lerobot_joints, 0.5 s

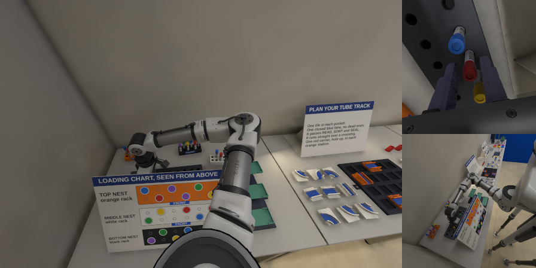R joints 21 97 -102 119 91 -75 3, 576 261 877, -1 1 -100, -100 -8 1, 28. Torso joints 667. Base. Camera 253 8 1465, 74 7 -67, 9 -100 0
{"j1.pos": 20.5, "j2.pos": 97.3, "j3.pos": -101.8, "j4.pos": 118.7, "j5.pos": 91.1, "j6.pos": -75.4, "j7.pos": 2.7, "grip.pos": 25, "t1.pos": 667.1, "forward.pos": 0.0, "left.pos": 0.0, "turn_left.pos": 0.0}

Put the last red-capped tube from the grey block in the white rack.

{"j1.pos": 20.4, "j2.pos": 97.9, "j3.pos": -102.2, "j4.pos": 118.7, "j5.pos": 91.5, "j6.pos": -74.7, "j7.pos": 2.9, "grip.pos": 12, "t1.pos": 667.1, "forward.pos": -0.2, "left.pos": -0.1, "turn_left.pos": 0.0}
